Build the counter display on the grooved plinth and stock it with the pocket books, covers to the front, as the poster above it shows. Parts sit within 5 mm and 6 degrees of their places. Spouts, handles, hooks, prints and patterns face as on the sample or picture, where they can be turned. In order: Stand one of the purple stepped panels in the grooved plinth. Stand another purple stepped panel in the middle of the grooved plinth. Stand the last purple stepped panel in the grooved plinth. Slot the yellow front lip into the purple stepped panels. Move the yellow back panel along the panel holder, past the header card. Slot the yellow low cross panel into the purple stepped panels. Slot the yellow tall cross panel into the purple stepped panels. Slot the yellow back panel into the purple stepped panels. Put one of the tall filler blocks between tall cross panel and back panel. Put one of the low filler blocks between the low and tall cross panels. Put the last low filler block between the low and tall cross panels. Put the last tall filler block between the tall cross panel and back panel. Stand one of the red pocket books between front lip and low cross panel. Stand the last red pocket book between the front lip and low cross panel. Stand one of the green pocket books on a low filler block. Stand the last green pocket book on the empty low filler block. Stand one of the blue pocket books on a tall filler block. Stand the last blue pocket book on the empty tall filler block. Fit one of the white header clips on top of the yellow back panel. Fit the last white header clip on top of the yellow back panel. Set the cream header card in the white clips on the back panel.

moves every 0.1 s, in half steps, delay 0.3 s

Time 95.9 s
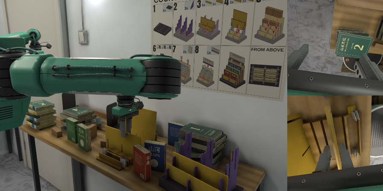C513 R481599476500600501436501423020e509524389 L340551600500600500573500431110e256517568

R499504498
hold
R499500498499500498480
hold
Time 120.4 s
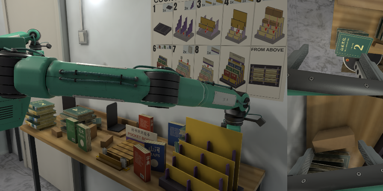C513 R583609456500600500466500406095e510534401 L340551600500600500573500431110e256517568

hold
hold
hold
R498500499500500500494
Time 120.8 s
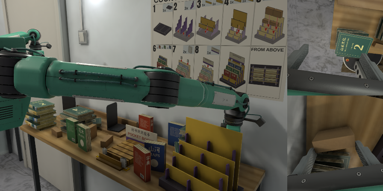C513 R583609456501600500466500406081e510534401 L340551600500600500573500431110e256517568

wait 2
R500484500
R500464500
R498440499
R495422495501496502500e499460480
R490410486501490502500e500450471
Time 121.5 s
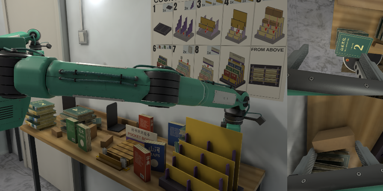C513 R583607456501600500466500406081e510533401 L340551600500600500573500431110e256517568

R484406479500484500500
R477408469500476500500
R471412460501470502500
R467416455501466502500
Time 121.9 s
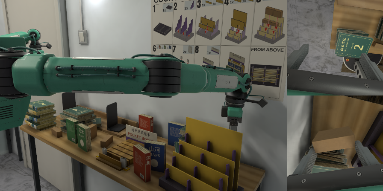C513 R581586453501600500473500404081e510522393 L340551600500600500573500431110e256516568

R466416453502464499500
R466418451500462500500
R463420450500462500500e481480445
R461422448501460502500e479480448
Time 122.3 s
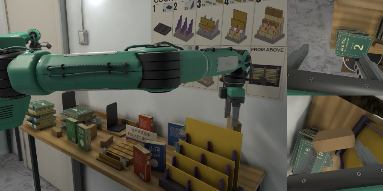C513 R576569445501600500494500400081e508518382 L340551600500600500573500431110e256516568

R461424447501458502500
R459428443500456500500
R456434439500454500500
R456458437500452500500
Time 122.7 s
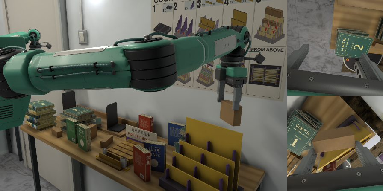C513 R568551433501600500525500403081e503514369 L340551600500600500573500431110e256516568

R458490439500454500500
R469540457501468502500
R483582478499482502500
R493598489500492500500
